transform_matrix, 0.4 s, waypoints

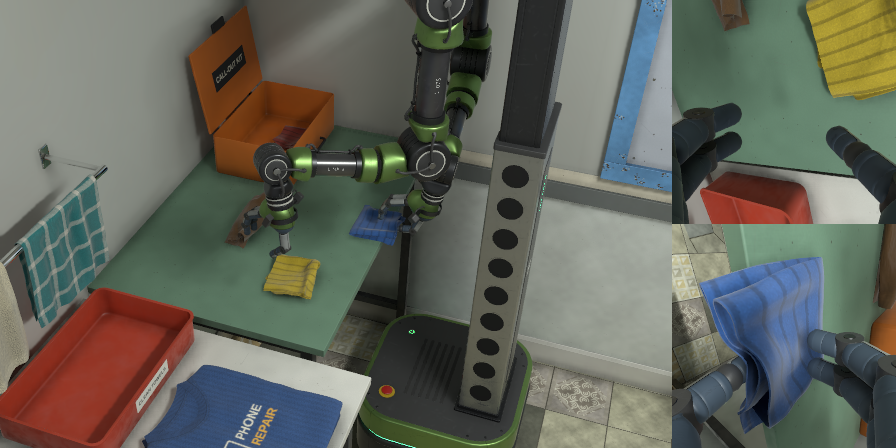R 193 58 28, 76 0 -65, 65 0 76, 32, tips 0 -24 145, 12 25 146, -12 24 146. L 403 401 157, 44 -16 -88, -83 30 -47, 62, tips 0 40 146, 12 -39 147, -12 -39 147. Base. Camera -290 1824 1401, 27 -75 -60, -94 -34 1
right matrix: 0.001 0.655 0.756 0.193 1.000 -0.001 0.000 0.058 0.001 0.756 -0.655 0.028; gripper: 0.032; thumb: 0.000 -0.024 0.145; index: 0.012 0.025 0.146; middle: -0.012 0.024 0.146
left matrix: -0.336 -0.831 0.443 0.403 -0.942 0.297 -0.158 0.401 0.000 -0.471 -0.882 0.157; gripper: 0.062; thumb: 0.000 0.040 0.146; index: 0.012 -0.039 0.147; middle: -0.012 -0.039 0.147
base: 0.000 0.000 0.000

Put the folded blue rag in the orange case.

right matrix: 0.002 0.697 0.717 0.194 1.000 -0.001 -0.001 0.058 0.000 0.717 -0.697 0.026; gripper: 0.025; thumb: 0.000 -0.021 0.145; index: 0.012 0.021 0.147; middle: -0.012 0.020 0.146
